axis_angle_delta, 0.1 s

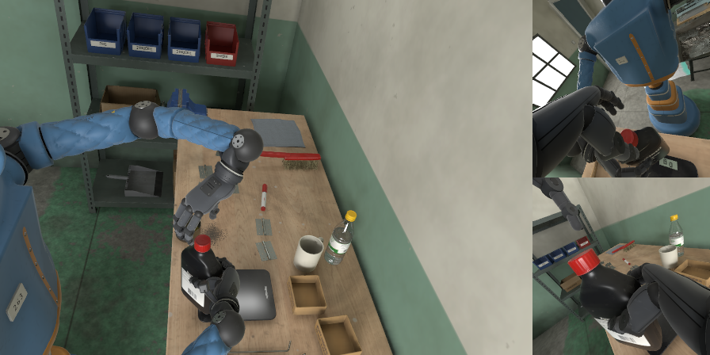R 508 70 177, -57 64 -52, 75 66 -1, 51, tips 16 12 124, 27 79 124, 6 79 124, -15 79 121. L 482 98 330, 0 0 -100, 80 61 0, 74, tips 18 -2 124, 28 -93 124, 6 -92 124, -17 -91 122. Camera 441 -541 1028, 21 74 -64, 98 -13 17

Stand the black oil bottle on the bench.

right position: 0.7 2.3 -0.1; rotation: 0.14 0.07 -0.99 3.6; gripper: 3.5; thumb: 0.6 4.6 -1.5; index: 0.0 -2.4 -0.5; middle: -0.1 -1.5 -0.4; ring: -0.3 -0.6 -0.1
left position: -2.6 3.8 1.0; rotation: -0.35 0.89 0.29 0.1; gripper: 7.5; thumb: 0.0 0.1 0.0; index: 0.0 0.1 0.0; middle: 0.0 0.0 0.0; ring: 0.0 -0.1 0.0
